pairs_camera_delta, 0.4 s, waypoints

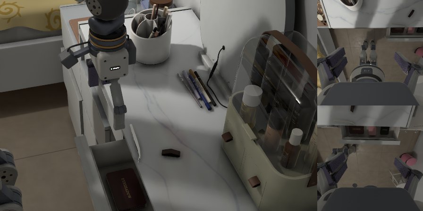R -94 -1 1006, -5 74 67, 34 64 -69, 120. L -180 -328 1257, -5 74 67, 32 64 -69, 120. Camera 978, 5 -74 -67

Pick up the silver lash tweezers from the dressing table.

R: position x=+5 y=+6 z=+69 rotation rx=+0.7 ry=-13.7 rz=-12.3 grip=-55 | L: position x=+0 y=-1 z=-1 rotation rx=+0.0 ry=+0.1 rz=-0.1
